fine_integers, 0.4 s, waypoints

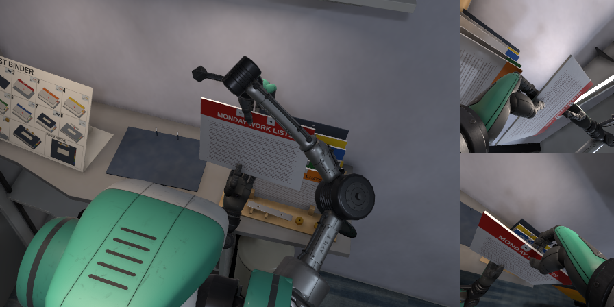R 489 -75 1300, -4 -12 -99, 100 -9 -3, 18, tips 15 30 124, 24 63 125, 6 63 126, -10 41 64, -21 39 57. L 465 -63 1120, 16 -14 98, -98 -8 16, 0, tips 16 -37 124, 21 -52 126, 5 -49 124, -12 -46 121, -28 -49 109. Base. Camera -248 -171 2050, 62 12 -77, 25 -97 5
48919,-7548,129980,22692,20785,-1678,1767,1491,3047,12423,2377,6331,12523,603,6297,12554,-1002,4149,6367,-2147,3896,5717,46513,-6333,111994,2420,139,16293,0,1631,-3739,12369,2095,-5212,12618,460,-4945,12397,-1205,-4636,12118,-2779,-4862,10916,0,0,0

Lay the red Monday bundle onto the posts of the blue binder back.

49037,-7400,131536,22691,20784,-1672,1753,1495,2979,12441,2347,6307,12515,600,6305,12551,-974,4000,6600,-2151,3891,5965,46811,-3511,110444,2842,473,16237,48,2018,-7141,10602,1900,-2710,11320,482,-4157,11897,-1134,-4293,11954,-2775,-4857,10916,0,0,0
